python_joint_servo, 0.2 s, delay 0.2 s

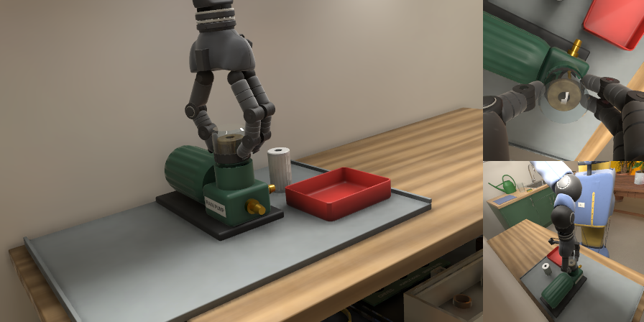R joints 138 1 -134 90 -48 48 -3, 789 78 154, 0 0 -100, -100 -1 0, 49, tips 0 -37 176, 15 34 177, -15 35 178. Torso joints 463. Base. Camera 284 685 350, 60 -75 -28, -80 -60 -11
arm.servo_j([2.412, 0.024, -2.338, 1.575, -0.837, 0.835, -0.052])
arm.gripper.move(0.049)
arm.move_thumb(0.000, -0.037, 0.176)
arm.move_index(0.015, 0.034, 0.177)
arm.move_middle(-0.015, 0.035, 0.178)
torso.move(0.463)
base.move(0.000, 0.000, 0.000)

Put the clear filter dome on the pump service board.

arm.servo_j([2.493, -0.046, -2.481, 1.606, -0.587, 0.886, -0.796])
arm.gripper.move(0.035)
arm.move_thumb(0.000, -0.003, 0.164)
arm.move_index(0.015, 0.012, 0.171)
arm.move_middle(-0.015, 0.010, 0.171)
